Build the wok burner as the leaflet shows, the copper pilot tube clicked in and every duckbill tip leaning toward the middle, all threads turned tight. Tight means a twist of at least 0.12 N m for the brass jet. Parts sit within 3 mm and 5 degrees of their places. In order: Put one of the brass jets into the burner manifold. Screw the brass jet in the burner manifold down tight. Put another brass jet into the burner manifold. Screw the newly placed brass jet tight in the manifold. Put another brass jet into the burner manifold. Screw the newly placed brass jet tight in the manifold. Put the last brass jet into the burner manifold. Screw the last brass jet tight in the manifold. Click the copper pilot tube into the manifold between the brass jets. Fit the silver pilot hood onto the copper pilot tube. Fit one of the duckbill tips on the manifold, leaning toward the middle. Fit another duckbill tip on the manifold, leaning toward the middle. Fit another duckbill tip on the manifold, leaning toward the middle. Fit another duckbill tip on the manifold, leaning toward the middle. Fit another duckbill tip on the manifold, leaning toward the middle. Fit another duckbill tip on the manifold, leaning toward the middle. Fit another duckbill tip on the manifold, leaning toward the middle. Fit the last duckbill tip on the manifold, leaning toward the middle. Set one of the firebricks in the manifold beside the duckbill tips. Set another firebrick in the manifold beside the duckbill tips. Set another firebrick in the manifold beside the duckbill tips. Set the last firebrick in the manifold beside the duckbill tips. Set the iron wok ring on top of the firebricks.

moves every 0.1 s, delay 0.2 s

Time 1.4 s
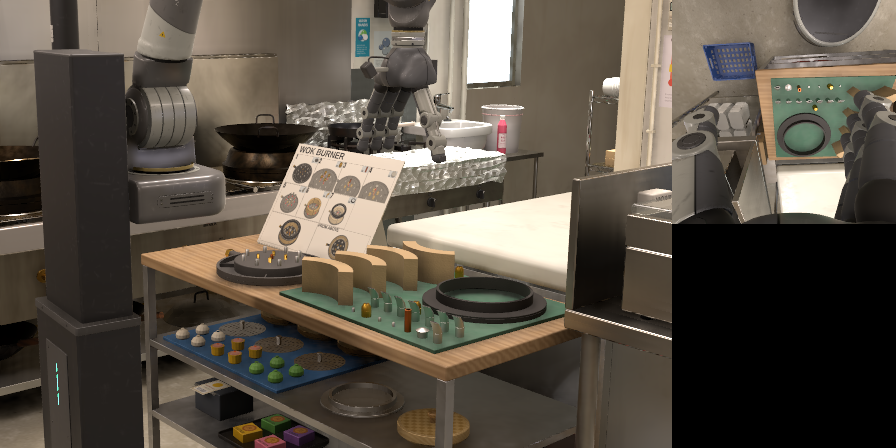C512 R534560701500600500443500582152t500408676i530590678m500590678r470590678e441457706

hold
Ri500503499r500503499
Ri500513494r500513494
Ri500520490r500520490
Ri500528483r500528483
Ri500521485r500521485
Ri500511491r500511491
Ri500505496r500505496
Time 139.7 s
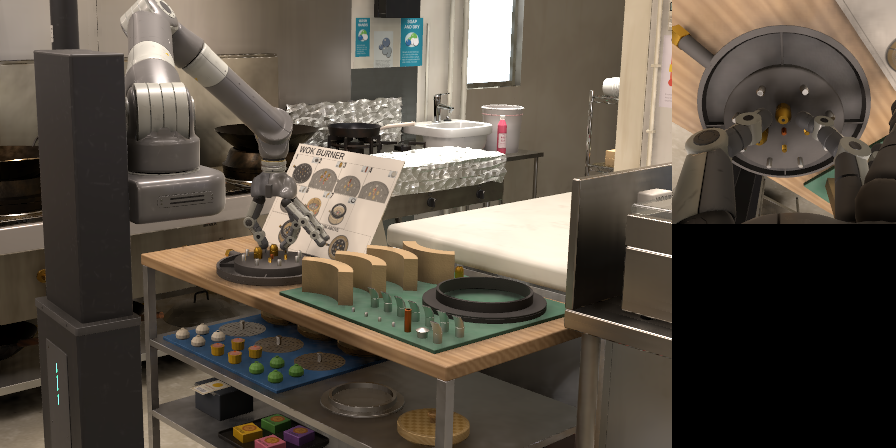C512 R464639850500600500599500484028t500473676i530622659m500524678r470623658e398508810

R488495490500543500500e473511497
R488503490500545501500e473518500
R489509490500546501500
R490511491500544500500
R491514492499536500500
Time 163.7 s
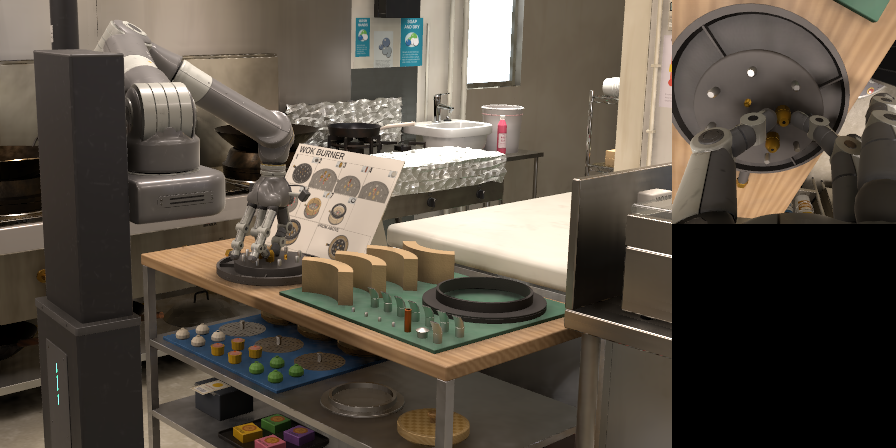C512 R463641833496600495439494421016t500479675i530606672m500518677r470595677e384522811

Rt500498500i500500501m500502500
Ri500500501
Ri500499501
hold
hold
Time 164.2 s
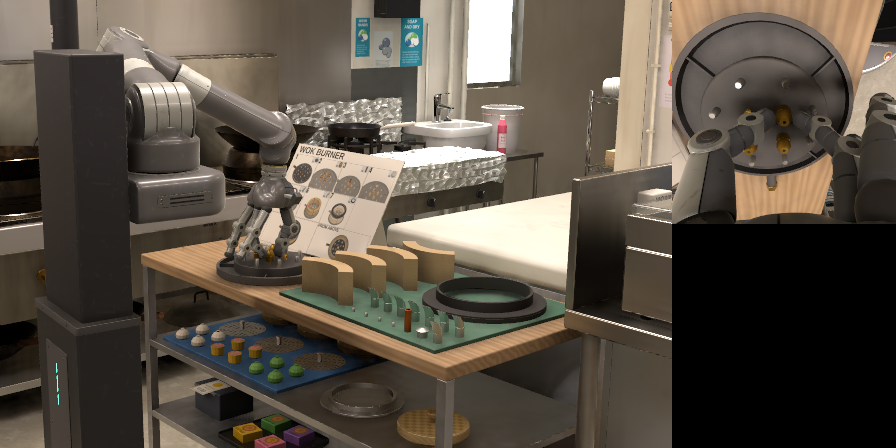C512 R463641833495600497422494438021t500477675i530605672m500521678r470595677e382526812

R500498500500489499500
R500497500501475499500
R499497500502461499500e502485496
R500498500502451499500i500505496m500501500r500508496
R499499500501446499500t500499500i500510493r500517491
R500499500500445500500i500511492r500521487
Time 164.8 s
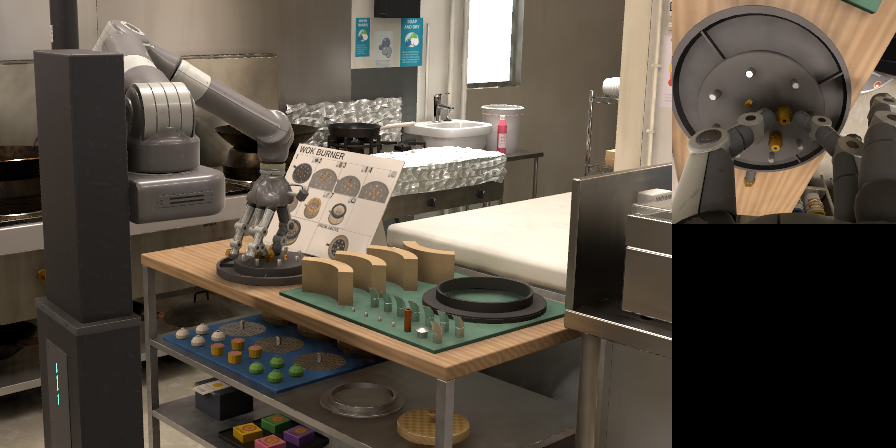C512 R463640833498600497448496415021t500477675i530606672m500521678r470595677e383521811

R500499499500444500500i500511491m500501500r500519487
R500499500500444500500t500499500r500511492e514477494
R500499499500444500500i500509492r500508493
R500500499500444500500i500508493
R500500499500444500500r500504497
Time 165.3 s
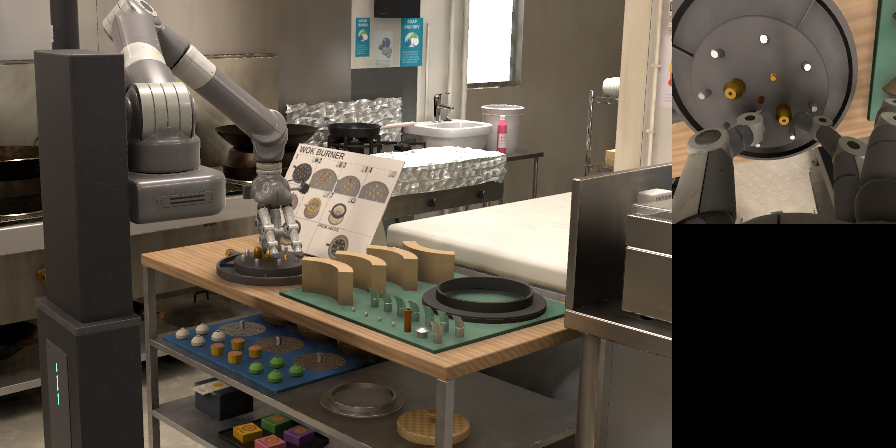C512 R463640833502600497549497413023t500476675i530616664m500522678r470620661e390508808

R500499500500444500500i500503497e523478492
R500499500501444500500i500503497
R500500499500444500500
R500500499500444500500i500503497r500501499e529482491
R500500500500445500500r500502498
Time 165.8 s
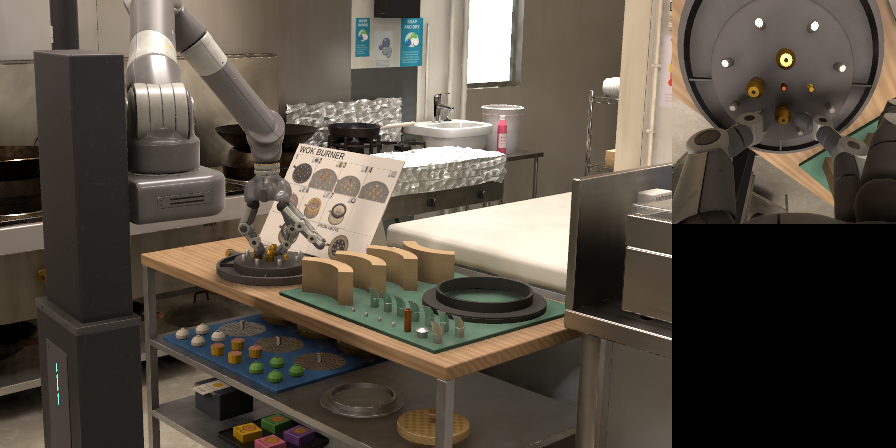C512 R463640833503600500600497503024t500475675i530619662m500523678r470624658e404495804

R500499500500445500500i500503497
R501499499500444500500i500504497
R501500499500444500500
R500500500500444501500e529493491
R500499500500444501500i500505496
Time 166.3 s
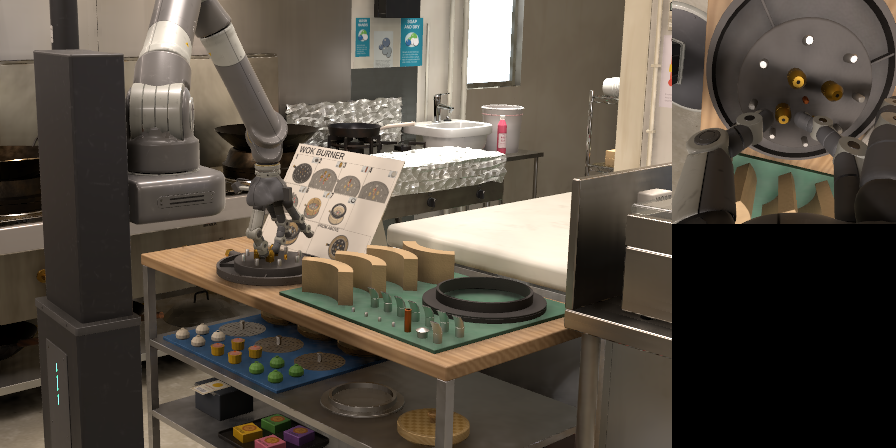C512 R463640833502600503544496590024t500475675i530617664m500523678r470623659e421486798

R501500499500444500500i500505496
R501500500500445500500i500504496
R501500500500445500500
R500500500500444500500i500503497
R500500500500444500500i500503497e519500494
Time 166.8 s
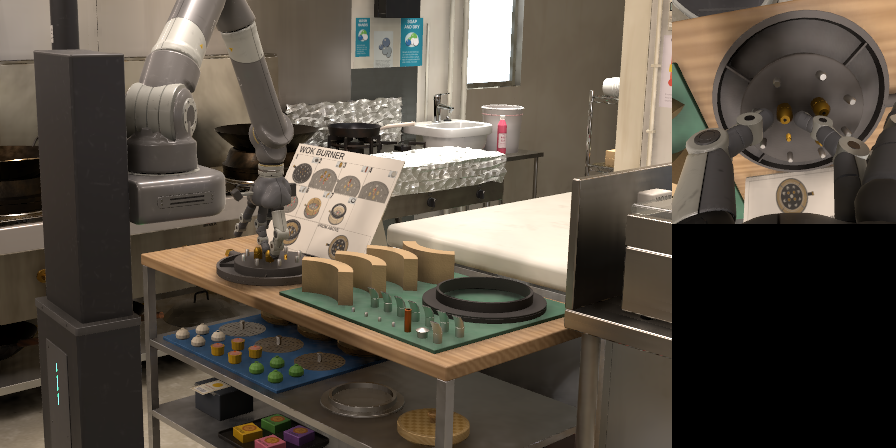C512 R463640833498600503442496581024t500475675i530623659m500523678r470623659e437483793

R500500500500445500500
R500500500500445500500t500502500m500497500r500502498
R501500500500445500500t500504500m500496500
R501500500500446501500m500496500e515503495
R500502500499455502500t500504500m500497500
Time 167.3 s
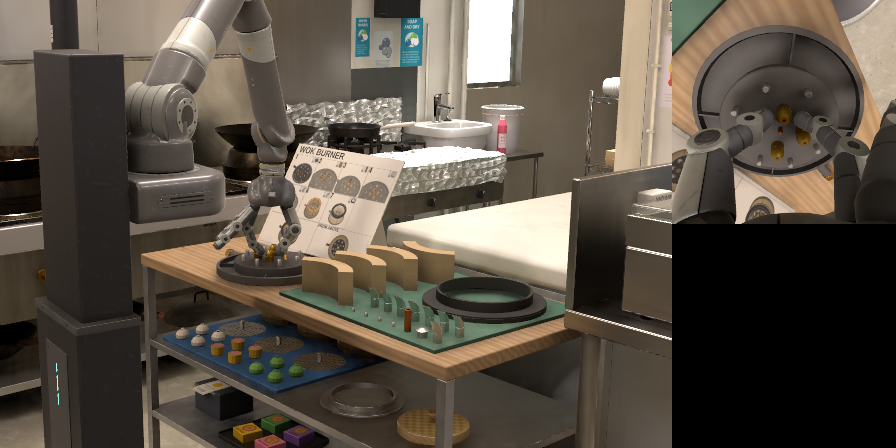C512 R463640833497600500401497487023t500475675i530621660m500522678r470623659e448484789

R499503500498469502500t500501500i500503497m500496499r500502498e519507497
R500503500499493501500t500503499i500500499m500492497r500499501
R501502500500518501500t500507497i500496503m500487495r500495504
R500501500500538500500i500494505r500492506
R500501500500551500500t500508497i500495504m500486495r500491507
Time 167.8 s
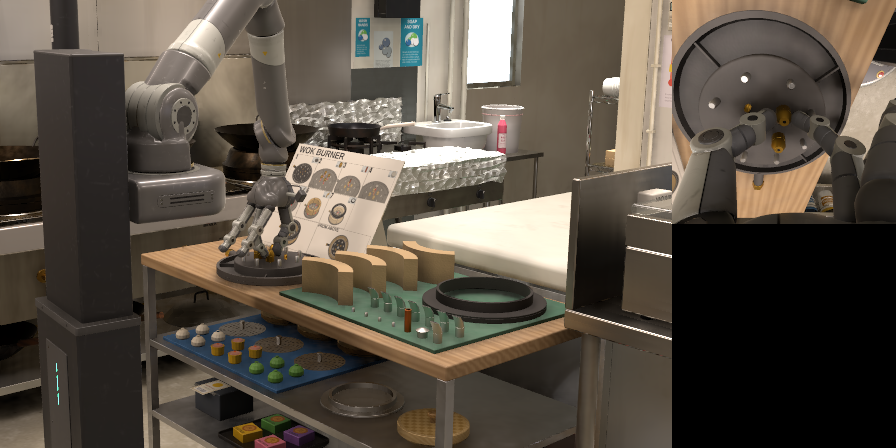C512 R463640833496600496431494428017t500479675i530619662m500519678r470621660e457486787

R500501500500556500500i500496503r500492506
R500501500500557500500r500492505
R500501500500557500500i500497502r500496503
R501501501500557500500r500497502e478498507
R501500501500557500500r500496502
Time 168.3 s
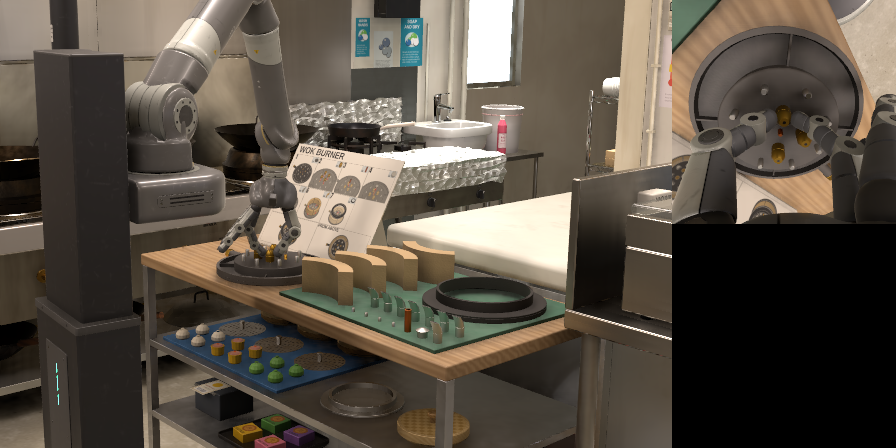C512 R463641833494600501401494511015t500480675i530610669m500518677r470609669e451484789

R501500501500556500500i500499500r500499500
R501501501500556500500i500499501r500499501
R501501500500556499500i500497502r500496502
R501501500499556499500i500496502r500496502e466504513
R501500500499557500500i500499501r500502499
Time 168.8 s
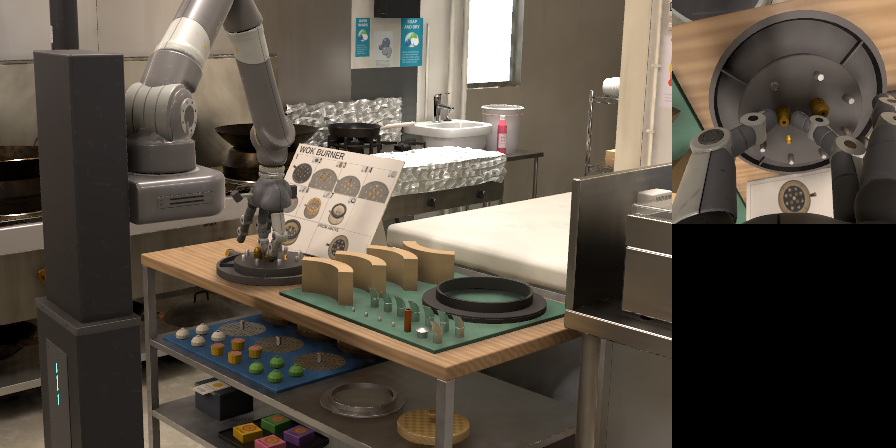C512 R462641833497600506464493593015t500480675i530607670m500518677r470606671e439483792

R502500500500557500500i500499500
R502501500500556500500e461511513
R501501499500556499500i500501499
R501501499499556499500
R501501499499556500500
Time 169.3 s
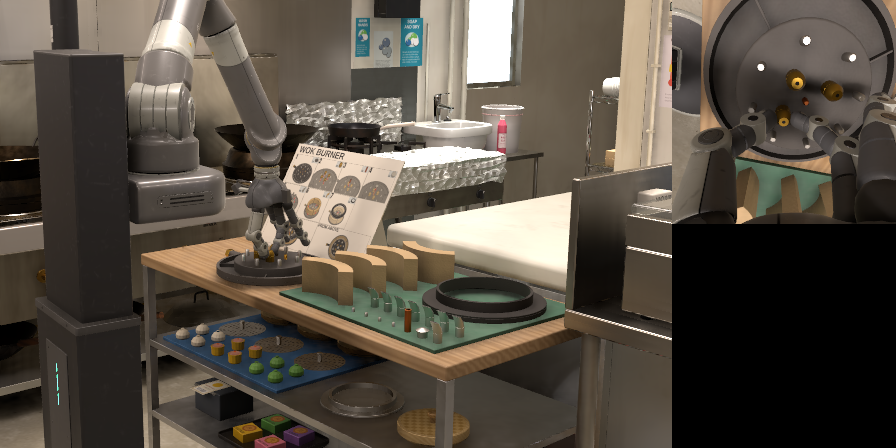C512 R462641833503600505565494576015t500479675i530602674m500517677r470605672e421487799

R501500499500556500500
R501500499500556499500e464525510
R500501499499556500500
R500501499499556500500t500509497m500489496
R500501499500556500500
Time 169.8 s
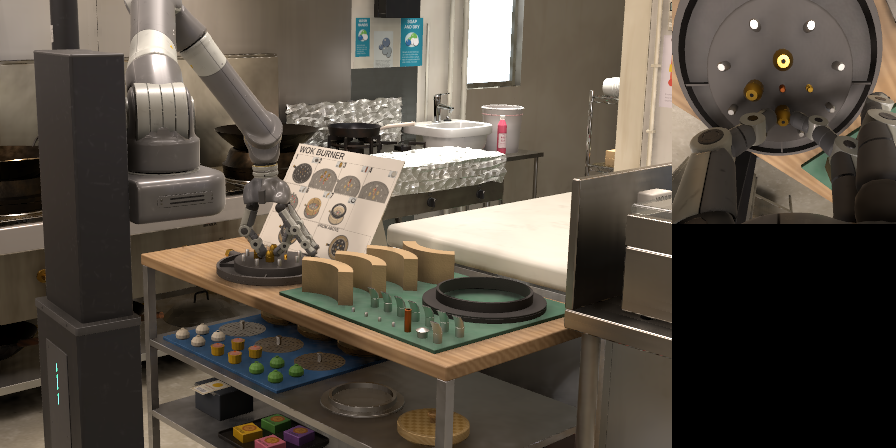C512 R463641833506600499597494478015t500479675i530602674m500517677r470606672e400498805

R500500499500556500500e479528508
R500500500500556500500
R499501500500556500500
R500501500500555500500
R500500500500555500500
